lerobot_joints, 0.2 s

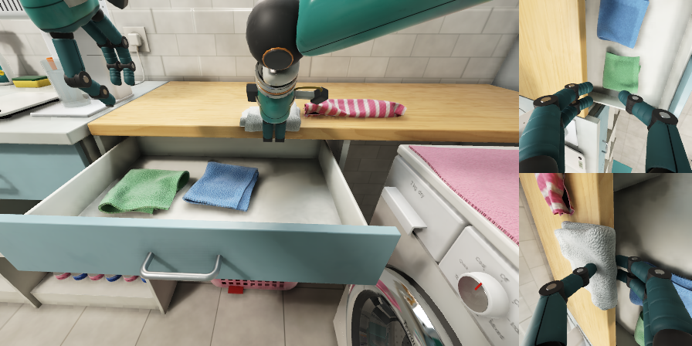R joints 88 27 -90 76 41 -62 -91, 651 -31 894, 71 -4 -71, -71 4 -71, 24, tips 0 -21 146, 12 20 147, -12 20 147. L joints 118 62 -120 97 -83 46 -127, 564 229 989, 37 -2 -93, -93 4 -37, 36, tips 0 27 146, 12 -26 146, -12 -26 146. Torso joints 486. Base. Head 0 33. Camera 197 0 1063, 84 0 -54, 0 -100 0
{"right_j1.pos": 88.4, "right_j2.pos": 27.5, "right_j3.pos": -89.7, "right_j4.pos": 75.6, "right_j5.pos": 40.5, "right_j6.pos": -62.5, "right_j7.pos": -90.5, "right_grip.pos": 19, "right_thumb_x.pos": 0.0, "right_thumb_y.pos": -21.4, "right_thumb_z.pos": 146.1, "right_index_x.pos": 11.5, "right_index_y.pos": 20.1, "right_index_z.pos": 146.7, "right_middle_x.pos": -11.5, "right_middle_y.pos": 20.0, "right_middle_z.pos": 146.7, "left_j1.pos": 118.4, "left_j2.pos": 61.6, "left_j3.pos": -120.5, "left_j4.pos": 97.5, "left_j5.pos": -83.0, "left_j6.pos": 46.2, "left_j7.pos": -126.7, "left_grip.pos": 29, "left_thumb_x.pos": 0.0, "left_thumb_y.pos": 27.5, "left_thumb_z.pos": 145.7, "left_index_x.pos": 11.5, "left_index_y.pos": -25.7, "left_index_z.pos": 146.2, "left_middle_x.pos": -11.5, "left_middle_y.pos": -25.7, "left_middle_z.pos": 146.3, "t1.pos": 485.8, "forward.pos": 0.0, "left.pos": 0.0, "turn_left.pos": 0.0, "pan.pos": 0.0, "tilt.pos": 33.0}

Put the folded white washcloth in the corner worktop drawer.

{"right_j1.pos": 88.3, "right_j2.pos": 27.4, "right_j3.pos": -89.9, "right_j4.pos": 75.7, "right_j5.pos": 39.2, "right_j6.pos": -62.4, "right_j7.pos": -89.7, "right_grip.pos": 11, "right_thumb_x.pos": 0.0, "right_thumb_y.pos": -14.4, "right_thumb_z.pos": 145.1, "right_index_x.pos": 11.5, "right_index_y.pos": 15.0, "right_index_z.pos": 146.7, "right_middle_x.pos": -11.5, "right_middle_y.pos": 15.0, "right_middle_z.pos": 146.7, "left_j1.pos": 118.4, "left_j2.pos": 61.6, "left_j3.pos": -120.5, "left_j4.pos": 97.4, "left_j5.pos": -83.0, "left_j6.pos": 46.2, "left_j7.pos": -126.7, "left_grip.pos": 29, "left_thumb_x.pos": 0.0, "left_thumb_y.pos": 27.7, "left_thumb_z.pos": 145.7, "left_index_x.pos": 11.5, "left_index_y.pos": -26.0, "left_index_z.pos": 146.3, "left_middle_x.pos": -11.5, "left_middle_y.pos": -26.1, "left_middle_z.pos": 146.3, "t1.pos": 485.7, "forward.pos": -0.1, "left.pos": 0.0, "turn_left.pos": 0.0, "pan.pos": 0.0, "tilt.pos": 33.0}
